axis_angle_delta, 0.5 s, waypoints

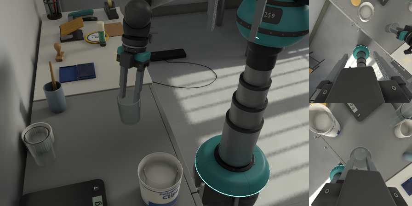R 464 -256 176, 25 0 -97, 2 -100 1, 35. L 400 -22 410, 0 0 -100, 0 -100 0, 80. Camera 961 126 686, -65 -39 -65, -51 86 0

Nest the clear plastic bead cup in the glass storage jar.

right position: 6.0 8.1 4.3; rotation: 0.01 0.04 1.00 5.3; gripper: 3.8
left position: 0.0 0.0 0.0
